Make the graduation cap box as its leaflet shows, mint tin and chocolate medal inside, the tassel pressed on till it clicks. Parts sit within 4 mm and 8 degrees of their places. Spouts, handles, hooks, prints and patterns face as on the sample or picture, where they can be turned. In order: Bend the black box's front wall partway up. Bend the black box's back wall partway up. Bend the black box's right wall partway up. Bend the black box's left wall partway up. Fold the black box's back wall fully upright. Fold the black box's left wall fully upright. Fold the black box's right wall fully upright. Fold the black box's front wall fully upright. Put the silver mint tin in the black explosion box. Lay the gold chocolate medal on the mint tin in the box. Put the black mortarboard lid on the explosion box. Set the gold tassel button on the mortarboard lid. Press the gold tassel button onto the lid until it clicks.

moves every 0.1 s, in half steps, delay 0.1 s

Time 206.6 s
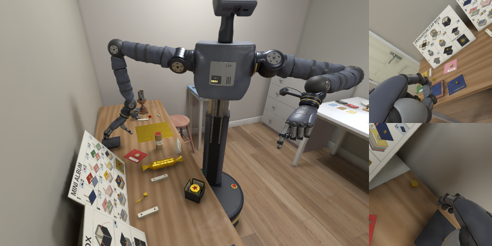C529 R397659490501600500414500449096t515471613i521623613m504624614r488624611l471620589e413533509 L594596386499597476578516561000t533422595i529390621m505460564r491462559l479462554e682556453

R442506548500520500500e506508551
R444510548500520500500e506516551
R449520544501520502500e504524539
R459526535501518502500e502530525
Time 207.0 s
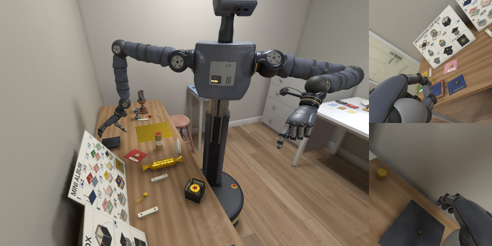C529 R383662502500600499406500465096t515471613i521623613m504624614r488624611l471620589e414537521 L594596386499597476578516561000t533422595i529390621m505460564r491462559l479462554e682556453

R477516518500510500500e501516510 L499500498
Re501504504 Le500496500
hold
hold
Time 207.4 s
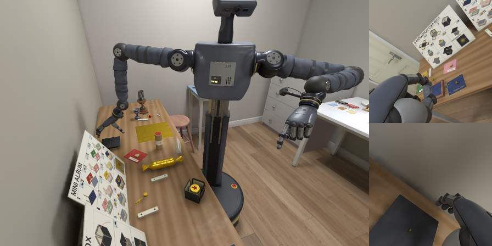C529 R380664504500600499405500469096t515471613i521623613m504624614r488624611l471620589e414539523 L594596385499597476577516561000t533422595i529390621m505460564r491462559l479462554e682555453

R501512485
R499524466
R499532465
R499534473t500504503i500495504m500496504r500496503l501497503
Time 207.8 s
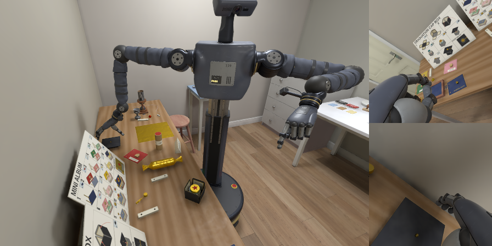C529 R380668500500600499405500469096t515471613i521623613m504624614r488624611l471620589e414542522 L594596386500597476577516561000t533422595i529390621m505460564r491462559l479462554e682555453

R501532483t500505503i500494504m500495504r500495504
R501526496m500494504r500495504l501497503
R501514502l500497503
hold
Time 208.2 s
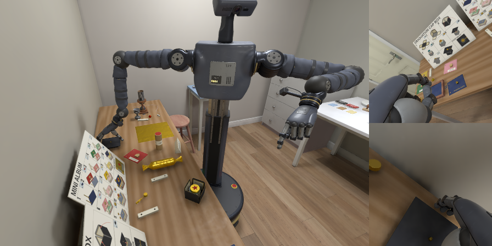C529 R380674497500600499405500469096t515475616i521617617m504618618r488619615l472617593e413549519 L594596385500597476578516561000t533422595i529390621m505460564r491462559l479462554e682555453

R500500500
Rt500501500i500497502m500498501r500493504l500493505
Rt500499500m500497502r500496502l500497503
Rt500503502i500495503m500495503r500495503l500495503
Rt500504503i500495503m500495503r500496503l500495504
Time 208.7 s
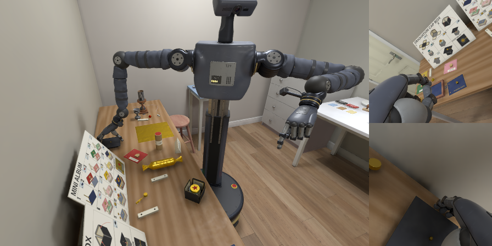C529 R380674497500600499405500469096t515476616i521615619m504615620r488613618l472611598e413549519 L594596385500597476578516561000t533422595i529390621m505460564r491462559l479462554e682555453

Rt500505503i500496503m500495503r500496503
Rt500504502i500496503m500496503r500495503l500495503
Rt500504502i500494503m500495503r500494501l500495503
Rt500501500i500499500m500495501r500498500
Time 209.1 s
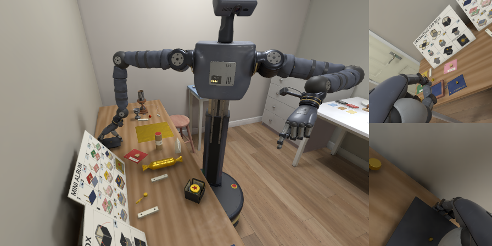C529 R380674497500600499405500469096t515480619i521611622m504610624r488610621l472605602e413549519 L594596385500597476578516561000t533422595i529390621m505460564r491462559l479462554e682555453

Rm500494500l500500501
Rt500504501i500497501m500499500r500502500l501499501
Rt500508503i500494503r500501500
R500500500t500510504m500498501
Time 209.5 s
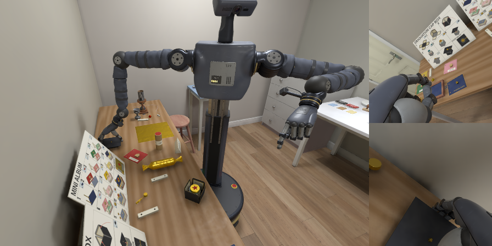C529 R380674497500600499405500469096t515480619i521610622m504606624r488609621l472602603e413549519 L594596385500597476578516561000t533422595i529390621m505460564r491462559l479462554e682555453

Ri500493503m500496501r500498501
Rt499507502
R500502500m500495501
R500496500
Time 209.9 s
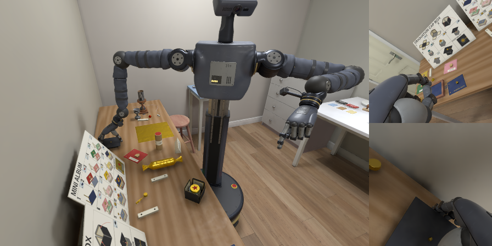C529 R380674497500600499405500469096t516483621i521611622m504608625r488609621l472601604e413549519 L594596385499597476577516561000t533422595i529390621m505460564r491462559l479462554e682555453

R500486500r500497501
R500468500
R500458500
R500470500
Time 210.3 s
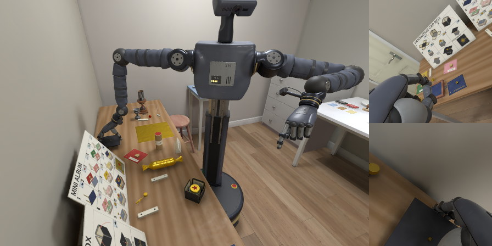C529 R380668497500600500405500469096t516483621i521610622m504608625r488609621l472601604e413543521 L594596385500597476578516561000t533422595i529390621m505460564r491462559l479462554e682555453

hold
Rt497505501
hold
hold
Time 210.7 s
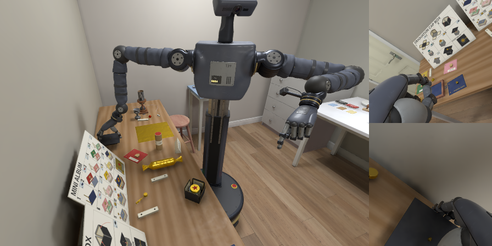C529 R380667497500600500405500469096t515483621i521610622m504607625r488609621l472601604e413542521 L594596385500597476578516561000t533422595i529390621m505460564r491462559l479462554e682555453

hold
R522482484500488500500
R543468465500474500500
R560466451500468500500
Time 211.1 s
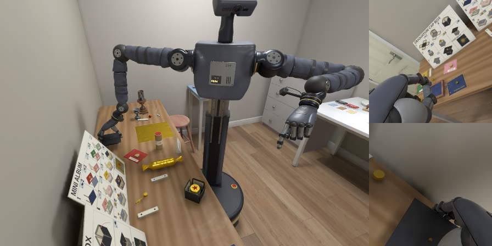C529 R385664493500600500408500460096t515482620i521610623m504607625r488609621l472601604e414539522 L594596385500597476578516561000t533422595i529390621m505460564r491462559l479462554e682555453

R572470443499464498500
R576472437499462498500
R576476437500464500500
R576482437499464498500
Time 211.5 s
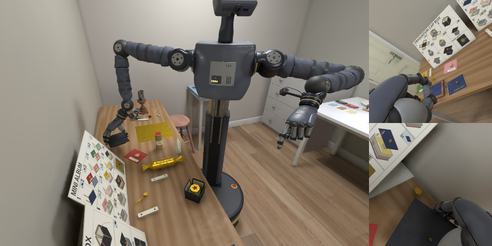C529 R399658482501600500421500439096t515482620i521610623m504607625r488609621l472601604e415535523 L594596385500597476577516561000t533422595i529390621m505460564r491462559l479462554e682555453

R575484435499462498500
R575486435499462498500
R577488435499464498500t500505501
R575490433499464498500
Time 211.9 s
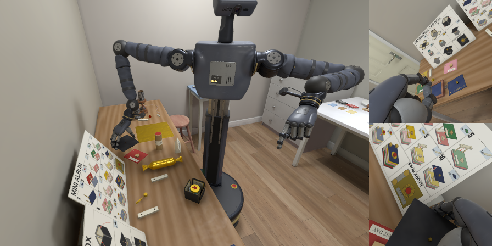C529 R416655468501600500441501419096t515482620i521610623m504607625r488609621l472601604e414535522 L594596385500597476578516561000t533422595i529390621m505460564r491462559l479462554e682555453

R573492434499462498500
R575492433497462499500
R575492433497464499500
R574494436500464500500
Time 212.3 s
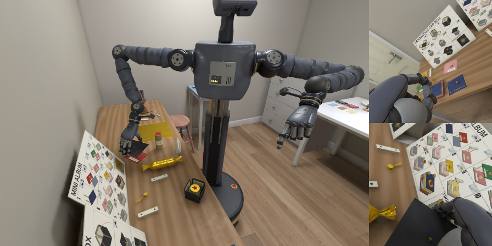C529 R433653453502600500467500406096t516482620i521610623m504607625r488608621l472601604e413541520 L594596385500597476578516561000t533422595i529390621m505460564r491462559l479462554e682555453

R572496436500462500500
R571496434499462498500
R571496434499462498500
R571496434498462501500t498506502
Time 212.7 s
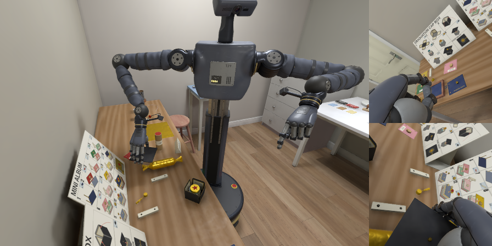C529 R449652439503600501495501400096t516482620i521610623m504607625r488608621l472601604e412552515 L594596385500597476578516561000t533422595i529390621m505460564r491462559l479462554e682555453

R569496435498462501500
R570496437500462500500
R570498437499462498500
R570498437499464498500
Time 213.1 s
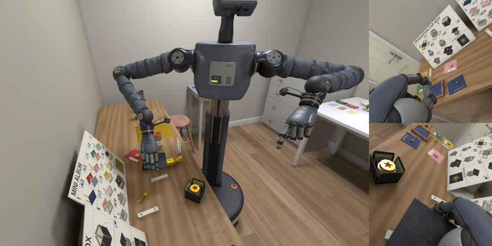C529 R467651423503600501527500404096t515482620i521609623m504607625r488608621l472601604e414570503 L594596385500597476577516561000t533422595i529390621m505460564r491462559l479462554e682555453

R569496440500464500500
R570496439497462499500e519532422
R569498440499462498500
R569496440499462498500
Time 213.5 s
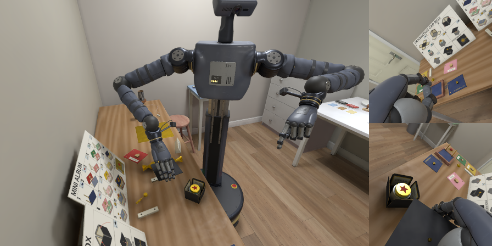C529 R483651409504600502553500415096t515482620i521609623m504607625r488608621l472601604e419578486 L594596385500597476577516561000t533422595i529390621m505460564r491462559l479462554e682555453

R569496441499462498500
R569498441497464499500
R569498441497464499500
R567500442499464498500
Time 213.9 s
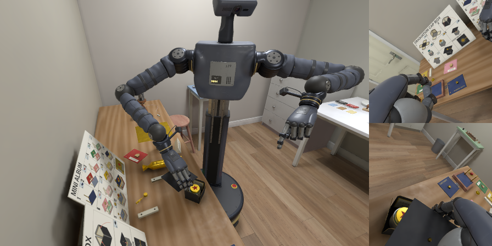C529 R498650396504600503575499434096t515482620i521609623m504607625r488608621l472601604e428582468 L594596385500597476577516561000t533422595i529390621m505460564r491462559l479462554e682555453

R566504445499464498500
R558514452499466498500
R544520462497470499500
R525514479498482501500
